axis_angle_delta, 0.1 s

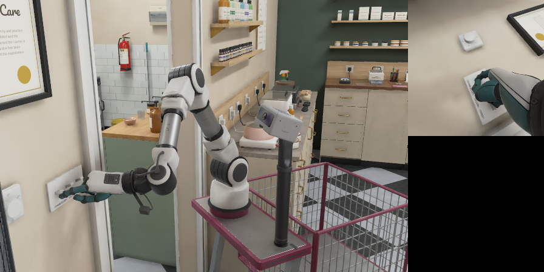R 857 88 1119, 46 -65 -61, 81 2 59, 0, tips 33 78 94, 30 107 122, 6 40 64, -10 38 59. Camera 993 1131 1596, -43 -86 -28, -89 45 -1

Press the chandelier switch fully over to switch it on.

position: 0.1 -0.1 0.7; rotation: 0.66 -0.53 -0.54 0.2; thumb: 0.0 0.0 0.0; index: -0.1 0.3 -0.1; middle: 0.0 0.0 0.0; ring: 0.0 0.0 0.0
